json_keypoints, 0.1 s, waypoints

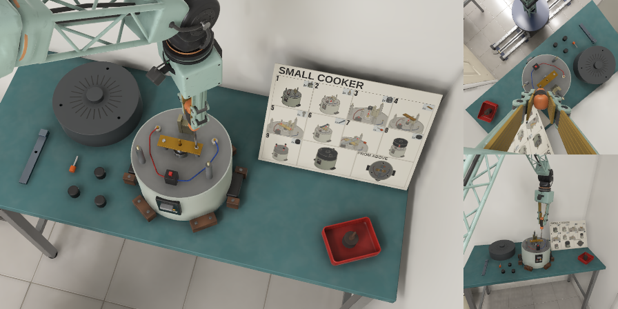R 729 -459 1120, 0 2 -100, 75 67 1, 32. Base. Camera 168 -679 2141, 43 10 -90, 24 -97 0
{"arm": {"points": [729.4, -461.3, 1240.3, 710.2, -476.3, 1120.0, 748.6, -441.9, 1120.6]}, "base": [0.0, 0.0, 0.000]}

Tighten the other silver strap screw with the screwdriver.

{"arm": {"points": [728.3, -461.1, 1236.7, 719.8, -463.4, 1116.6, 738.3, -454.8, 1116.8]}}
